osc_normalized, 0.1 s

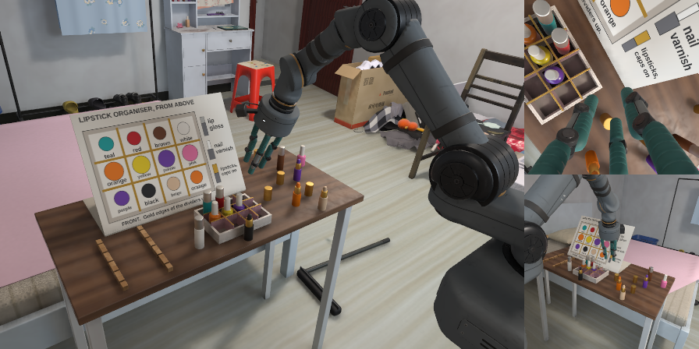R 730 89 891, 36 9 -93, 90 24 37, 36. Base. Camera -10 655 1375, 68 -55 -48, -60 -80 6

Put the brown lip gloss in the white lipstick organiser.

[0.061, -0.126, 0.002, 0.012, -0.025, -0.028, 0.44, 0.000, 0.000, 0.000]
